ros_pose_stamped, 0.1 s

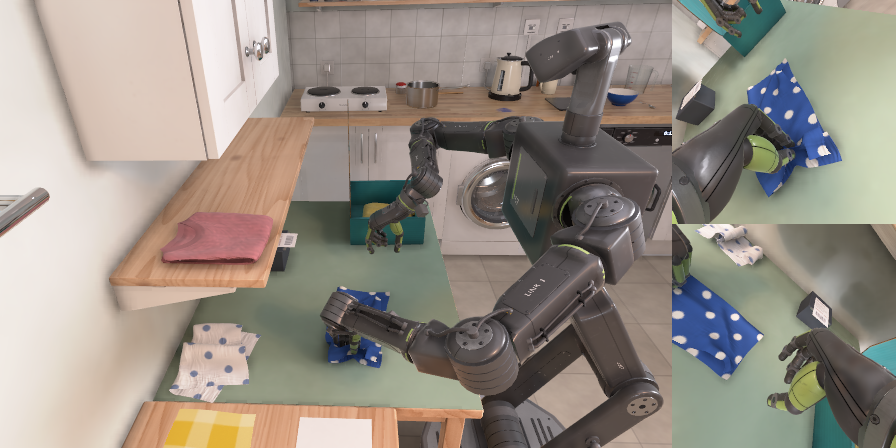R 397 -146 935, 1 0 -100, 100 -3 1, 35, tips 12 8 124, 21 75 126, 5 40 110, -10 39 106, -21 41 97. L 473 119 836, 0 1 -100, 8 100 1, 0, tips 16 -38 125, 22 -51 126, 2 -50 125, -12 -47 121, -27 -49 109. Base. Camera 463 883 1625, 5 -86 -51, -100 -4 -3
right_pose: {position: {x: 0.3969, y: -0.1464, z: 0.9351}, orientation: {x: 0.716, y: 0.698, z: 0.002, w: 0.004}}
right_gripper: {position: 0.0348}
right_thumb: {thumb_x: 0.0121, thumb_y: 0.0077, thumb_z: 0.1244}
right_index: {index_x: 0.0209, index_y: 0.0752, index_z: 0.1259}
right_middle: {middle_x: 0.0051, middle_y: 0.0398, middle_z: 0.1099}
right_ring: {ring_x: -0.0103, ring_y: 0.0385, ring_z: 0.1064}
right_little: {little_x: -0.0212, little_y: 0.0412, little_z: 0.0973}
left_pose: {position: {x: 0.4729, y: 0.1193, z: 0.8363}, orientation: {x: -0.040, y: -0.999, z: -0.005, w: 0.002}}
left_gripper: {position: 0.0000}
left_thumb: {thumb_x: 0.0160, thumb_y: -0.0379, thumb_z: 0.1247}
left_index: {index_x: 0.0218, index_y: -0.0507, index_z: 0.1258}
left_middle: {middle_x: 0.0018, middle_y: -0.0499, middle_z: 0.1250}
left_ring: {ring_x: -0.0125, ring_y: -0.0471, ring_z: 0.1213}
left_little: {little_x: -0.0275, little_y: -0.0488, little_z: 0.1093}
base: {forward: 0.0000, left: 0.0000, turn_left: 0.000}

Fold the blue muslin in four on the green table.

right_pose: {position: {x: 0.3974, y: -0.1464, z: 0.9349}, orientation: {x: 0.716, y: 0.698, z: 0.002, w: 0.004}}
right_gripper: {position: 0.0349}
right_thumb: {thumb_x: 0.0121, thumb_y: 0.0076, thumb_z: 0.1244}
right_index: {index_x: 0.0209, index_y: 0.0753, index_z: 0.1259}
right_middle: {middle_x: 0.0053, middle_y: 0.0395, middle_z: 0.1096}
right_ring: {ring_x: -0.0102, ring_y: 0.0387, ring_z: 0.1066}
right_little: {little_x: -0.0209, little_y: 0.0411, little_z: 0.0972}
left_pose: {position: {x: 0.4712, y: 0.1149, z: 0.8573}, orientation: {x: -0.022, y: -1.000, z: -0.005, w: 0.005}}
left_thumb: {thumb_x: 0.0205, thumb_y: -0.0773, thumb_z: 0.1023}
left_index: {index_x: 0.0182, index_y: -0.0279, index_z: 0.1145}
left_middle: {middle_x: 0.0049, middle_y: -0.0406, middle_z: 0.1191}
left_ring: {ring_x: -0.0124, ring_y: -0.0470, ring_z: 0.1221}
left_little: {little_x: -0.0275, little_y: -0.0487, little_z: 0.1093}
base: {forward: -0.0001, left: -0.0001, turn_left: 0.000}
